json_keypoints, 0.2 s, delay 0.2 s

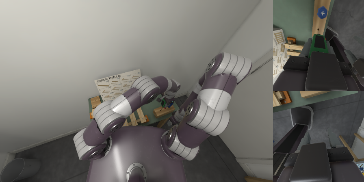R 211 -273 195, 1 -1 -100, 34 -94 1, 62. L 354 -225 228, 0 -1 -100, -94 -34 1, 46. Base. Camera 13 -3 902, 56 0 -83, 0 -100 0
{"right": {"points": [209.8, -272.2, 314.6, 196.8, -234.6, 194.2, 224.7, -311.9, 195.1]}, "left": {"points": [354.6, -223.9, 348.1, 323.0, -236.5, 228.3, 385.1, -213.9, 227.8]}, "base": [0.0, 0.0, 0.000]}

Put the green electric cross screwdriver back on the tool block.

{"right": {"points": [209.8, -271.8, 314.5, 196.8, -234.5, 194.0, 224.7, -311.8, 195.0]}, "left": {"points": [353.6, -225.4, 338.0, 328.1, -235.2, 217.8, 381.0, -215.9, 218.2]}}
